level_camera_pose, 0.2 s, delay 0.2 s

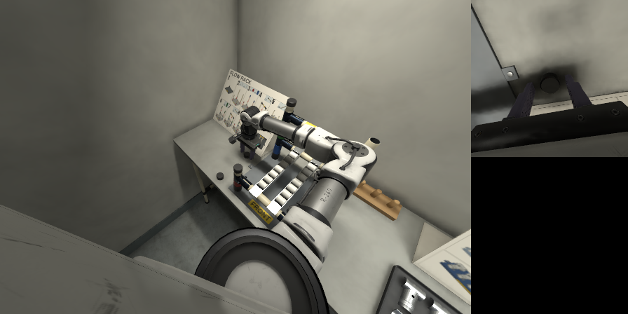R 58 597 518, 0 100 0, -68 0 73, 54. Base. Camera 619, 0 77 64, 100 0 0
R515649380500600500432500573054 B500500500

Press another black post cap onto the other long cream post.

R515651380500600500432500573022
